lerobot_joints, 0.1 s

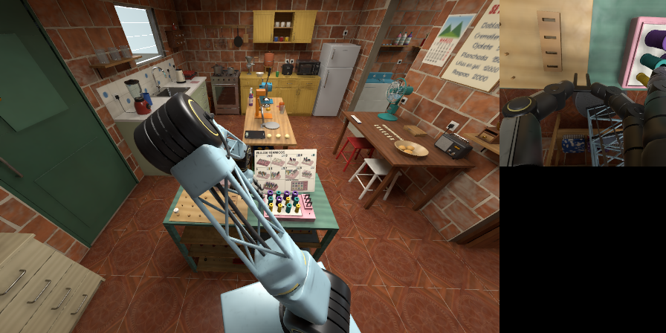R joints -47 41 -54 116 44 47 76, 634 48 1039, -1 -3 -100, -31 -95 3, 22, tips 0 -25 175, 30 104 173, 0 21 177, -30 108 170. Torso joints 606. Base. Head -15 41. Camera 22 181 1766, 73 -20 -65, -27 -96 0
{"j1.pos": -47.4, "j2.pos": 40.8, "j3.pos": -53.9, "j4.pos": 116.1, "j5.pos": 43.7, "j6.pos": 46.5, "j7.pos": 76.0, "grip.pos": 14, "thumb_x.pos": 0.0, "thumb_y.pos": -24.5, "thumb_z.pos": 175.2, "index_x.pos": 30.3, "index_y.pos": 103.5, "index_z.pos": 173.1, "middle_x.pos": 0.0, "middle_y.pos": 20.6, "middle_z.pos": 177.4, "ring_x.pos": -30.3, "ring_y.pos": 107.8, "ring_z.pos": 169.7, "t1.pos": 605.8, "forward.pos": 0.0, "left.pos": 0.0, "turn_left.pos": 0.0, "pan.pos": -15.4, "tilt.pos": 40.6}

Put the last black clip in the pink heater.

{"j1.pos": -43.5, "j2.pos": 40.2, "j3.pos": -55.1, "j4.pos": 117.0, "j5.pos": 43.3, "j6.pos": 46.6, "j7.pos": 71.0, "grip.pos": 5, "thumb_x.pos": 0.0, "thumb_y.pos": -8.2, "thumb_z.pos": 169.6, "index_x.pos": 30.3, "index_y.pos": 108.1, "index_z.pos": 169.7, "middle_x.pos": 0.0, "middle_y.pos": -3.3, "middle_z.pos": 167.4, "ring_x.pos": -30.3, "ring_y.pos": 99.8, "ring_z.pos": 174.7, "t1.pos": 605.7, "forward.pos": -0.2, "left.pos": 0.0, "turn_left.pos": 0.0, "pan.pos": -15.4, "tilt.pos": 40.6}
